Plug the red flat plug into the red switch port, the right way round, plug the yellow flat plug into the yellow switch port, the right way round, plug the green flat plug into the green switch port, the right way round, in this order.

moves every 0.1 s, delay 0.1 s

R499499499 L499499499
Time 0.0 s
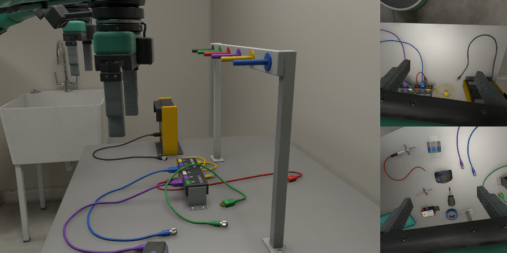C516 R476533369500600500501500600110e453492280 L428525477500600500500500600110e346488518

L499500499
Re500502502 L498502499e502504500
Re499504502 L498505499e501508500
R499498499e499506502 L498509499e502511500
Re499506503 L499511499e502513501
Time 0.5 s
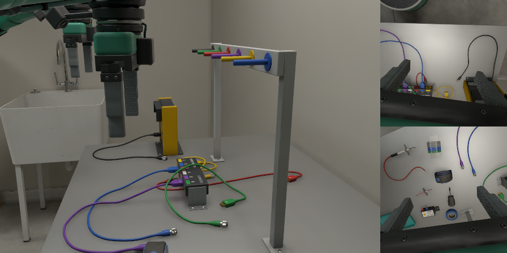C516 R477533369500600500501500600110e453493280 L428527477500600500500500600110e346490518

Re499508503 L499514499e502516501
Re498509503 L499516499e502518500
Re498510504 L499517499e502520500
Re498510504 L498518499e502521500
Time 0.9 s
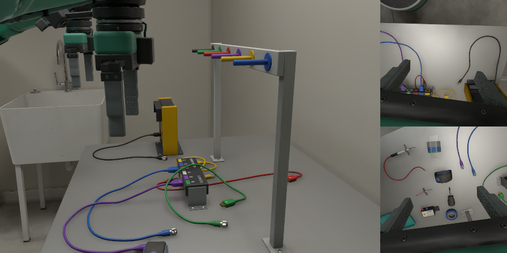C516 R477533369500600500501500600110e452496281 L428534477500600500500500600110e346496518

Re498510504 L498519499e501521501
Re498510504 L499519499e501520500
Re497511505 L499518499e502520500
Re498511505 L498517499e502520500
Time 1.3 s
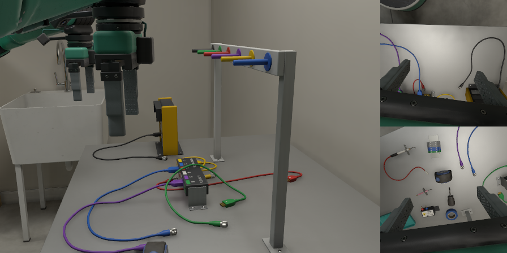C516 R476533369500600500501500600110e451500282 L428542477500600500500500600110e346505518

Re498509504 L498516499e502518501
Re498508504 L499513499e502515501
R499500499e498507504 L499511499e502513500
Re499506503 L499508499e502510500
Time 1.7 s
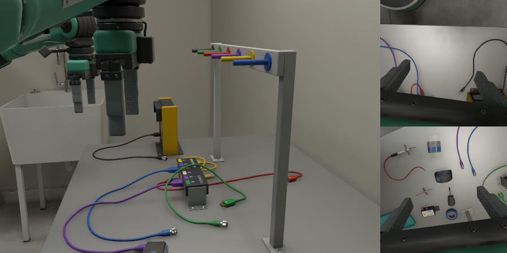C516 R476533369500600500501500600110e450504284 L428550477500600500500500600110e346513519

R499500499 L499504499e502505500
L498502499e501502500
Le501503501
L499499499
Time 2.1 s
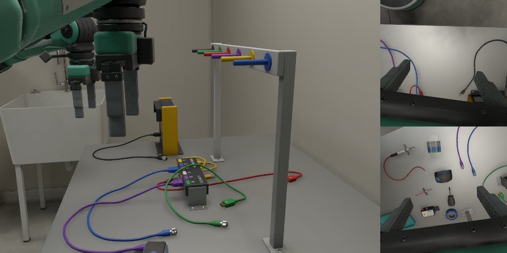C516 R477533369500600500501500600110e449506285 L428553477500600500500500600110e346516518

hold
hold
hold
L499499499500500499500
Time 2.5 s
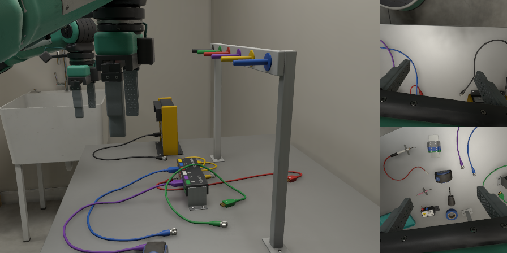C516 R477533369500600500501500600110e449506285 L428553477500600500500500600110e346516519

L502500500500500498500
L506500500500500496500
L511500500500500494500e501502501
L514500499500500491500e501502500
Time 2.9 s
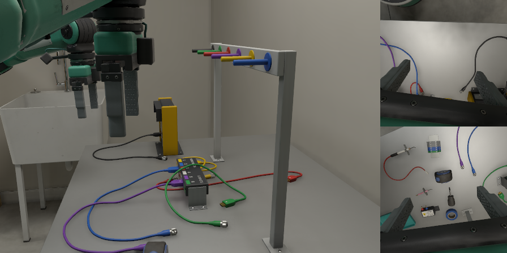C516 R477533369500600500501500600110e449506285 L430553477504600500500500600110e346517519

L518499500500500489500e501505501
L522498500500501487500e501507502
L527497501500502485500e501506502
L530494501500502482500
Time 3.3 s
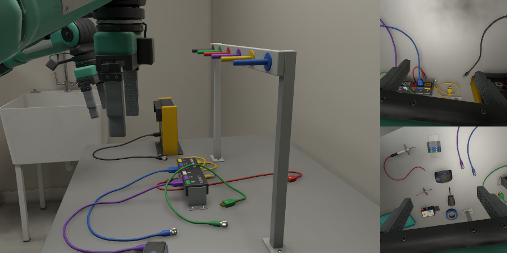C516 R477533369500600500501500600110e449506285 L439553478522598499501501600110e346518519

L532491500500502480500
L535487500501503478500
L537483500502504477500
L538478498502505475500
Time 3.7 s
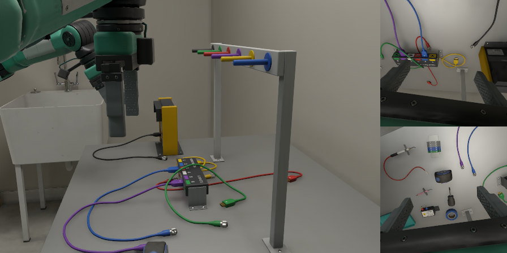C516 R477533369500600500501500600110e449506285 L455549478550587498505499600110e346522520

L538472497502506472500
L537466495503507471500
L534459493505507469500
L531453491506508467500e505515503
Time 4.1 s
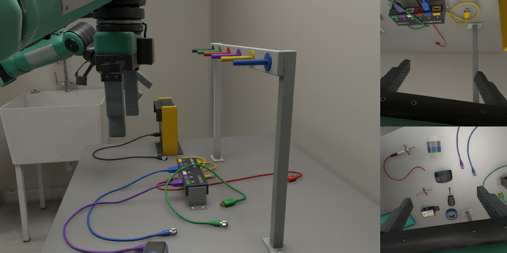C516 R477533369500600500501500600110e449506285 L472536477580559495513492599110e347526521

L526446486507510465500e507516503
L519442481508512464500e509514502
L509442475509513465500
R498499498 L500443469511514467500
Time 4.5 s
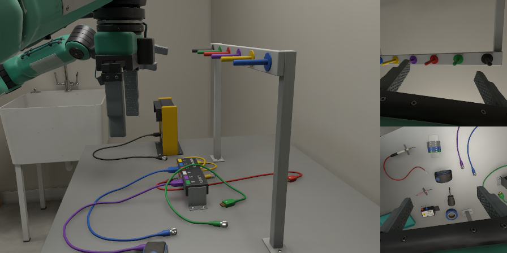C516 R477533369500600500501500600110e449506285 L483512471598513484519472594110e350532522

L492449464512515468500
L485456459513517470500
L478464454516519473500
L473473451518519474500
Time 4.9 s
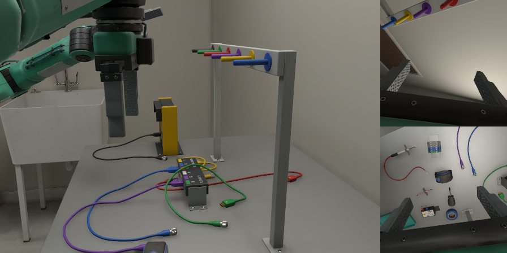C516 R476533369500600500501500600110e449506284 L478492455588474460521446581110e354537523

L470485449520520477500
L468496448522520479500
L467510450525520482500
Re500501502 L469521454528519485500e517504499
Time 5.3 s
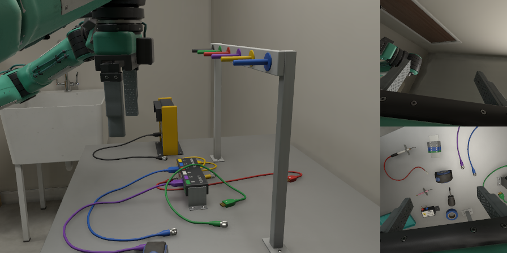C516 R476533369500600500501500600110e449506284 L465487433560466428517417553110e361540523

L472530460530517488500
L472542461536518488500
L481547473534513491500
L488549484533509494500
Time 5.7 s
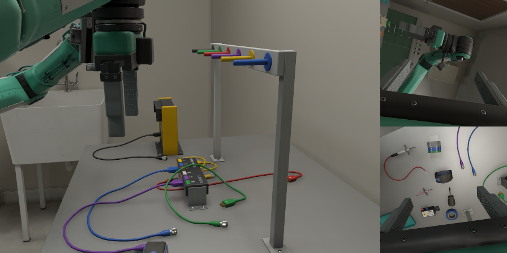C516 R476533369500600500501500600110e449506284 L454502417536497407508400506110e368542522

Re501502502 L493550494534507495500e516497498
L499548503533504496500e514494497
L504543510533500497500
L507539516532498497500
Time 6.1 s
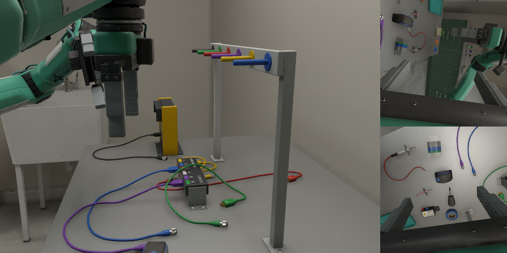C516 R476533369500600500501500600110e449506284 L453524416530541414499410457110e374541521

L511534523531496497500
L513527528529493497500e513493496
L514520530527491497500e511491497
L513513531525490497500e511492497
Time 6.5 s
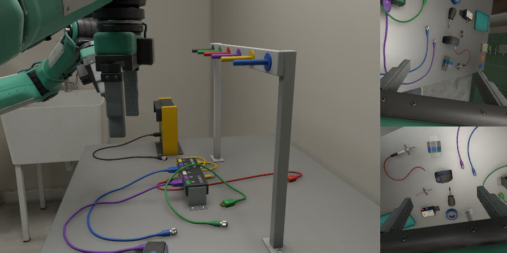C516 R477533369500600500501500600110e449506284 L459539427539573443501438421110e380538520

L512508531523490497500e511494497
L512503531521489496500e510495497
L510499529518489496500e509493496
L508495526516490496500e506493498
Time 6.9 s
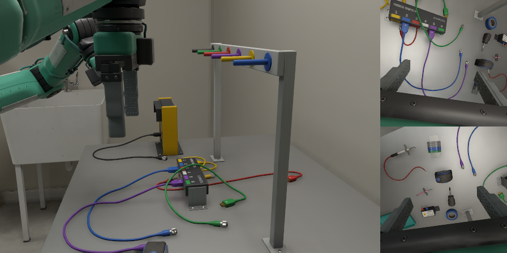C516 R477533369500600500501500600110e449506284 L465542441549584477513467406110e384535519

L506493523514490496500
L505493520512491497500
L504493517510493497500
L502493513508494497500
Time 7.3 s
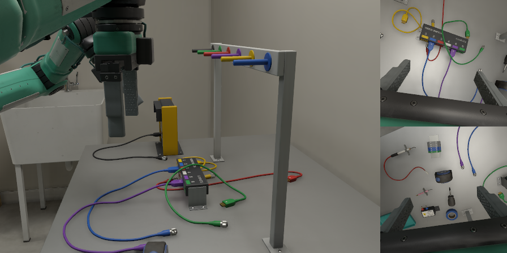C516 R476533369500600500501500600110e449506284 L468540452555584502525486404110e386533518

L501494510506495498500
L500495506504496498500
L500497503503498499500
L499498500
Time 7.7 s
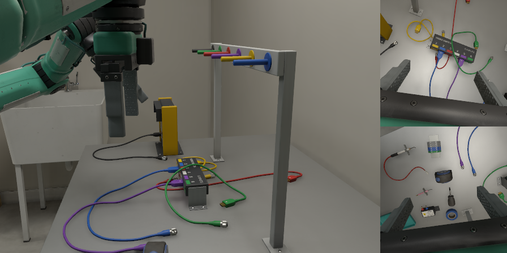C516 R476533369500600500501500600110e449506284 L469538456557581512532492405110e387532517

hold
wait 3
L498498498
hold
R499499499 L498498498
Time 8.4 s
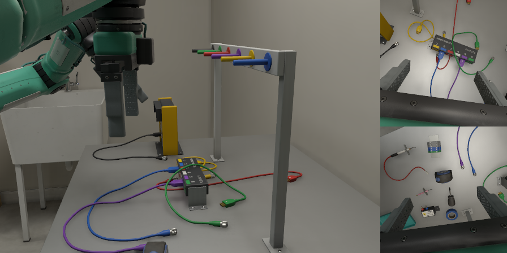C516 R476533369500600500501500600110e449506284 L469538456557581513532493405110e388532517

hold
hold
L514511500499498500460
L529525502499496499460
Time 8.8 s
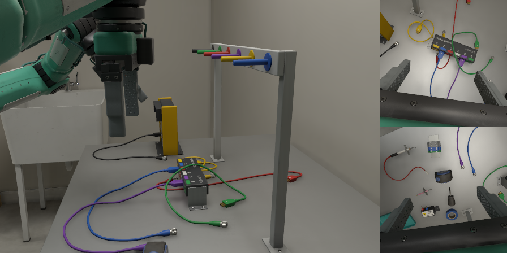C516 R476533369500600500501500600110e449506285 L469538456557581513532493406108e388532517

L539533503499496499460e515505495
L544536503499496499460e519504493
L545536503499496499460
L546536503499496499500
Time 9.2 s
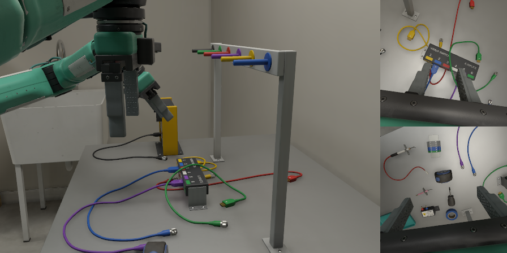C516 R477533369500600500501500600110e449506285 L488554458556581515538491408034e394534515

L548535503500496499500
L549532504500496499500
L551529504501497499500
L553525504502498499500e536506477
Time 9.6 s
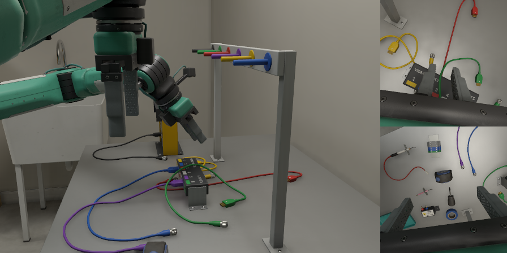C516 R477533369500600500501500600110e449506285 L510569460555581518544490411026e407538509

L555521504502498499500e537504474
L555517505503498499500
L556513506504498499500
L558510506504498499500
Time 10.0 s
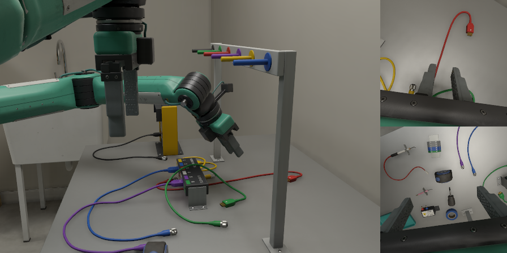C516 R476533369500600500501500600110e449506284 L535578462554581522547493412026e422541499

L558507505503498499500
L555507505503499500500
L548510504503499501500
L540515503502498501500
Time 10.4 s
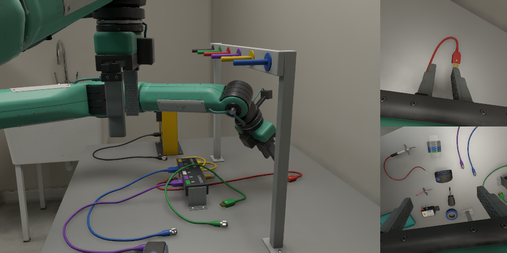C516 R477533369500600500501500600110e449506284 L560583465553581527549497413026e439543479

L530516502502499501500
L520514502
L509507500
hold
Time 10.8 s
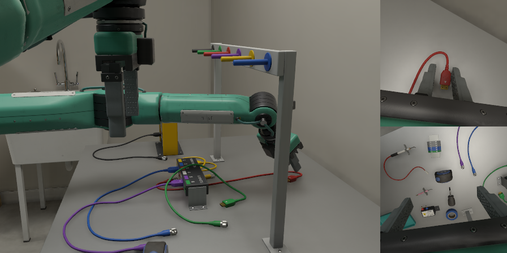C516 R477533369500600500501500600110e449506285 L573591466550581529550500414026e451546458

L498497500
L498498500500499500500
hold
hold
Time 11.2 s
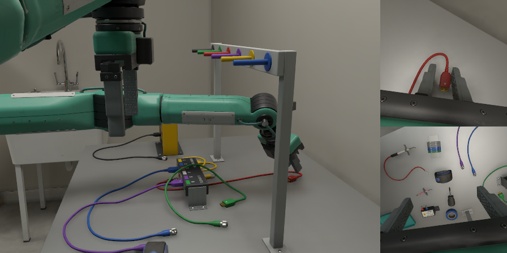C516 R476533369500600500501500600110e449506285 L573591466550581530551500414026e451546456

hold
hold
L497497499
L496497499
hold
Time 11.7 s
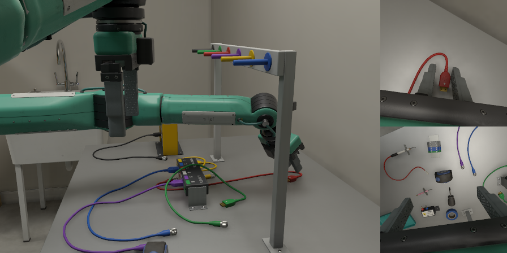C516 R476533369500600500501500600110e449506285 L573591466550581530551500414026e451546455

hold
L498499499
hold
L501500498
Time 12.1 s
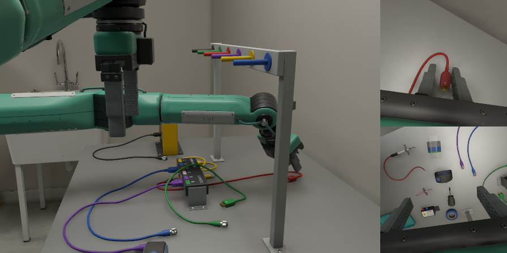C516 R476533369500600500501500600110e449506285 L573591466550581530551500414026e451546456

L505501496501500498500
L505505495
L501509497
L498510498
